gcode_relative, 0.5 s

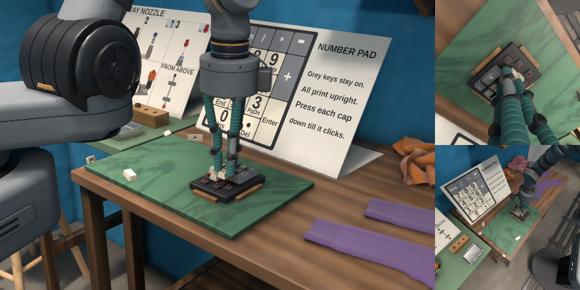R 472 -153 844, 0 1 -100, -97 25 0, 18. Camera -237 -482 1197, 83 41 -37, 44 -90 1

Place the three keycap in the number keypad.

G91 G1 X0.3 Y0.1 Z-5.6 A0.0 B0.0 C0.0 S27.6
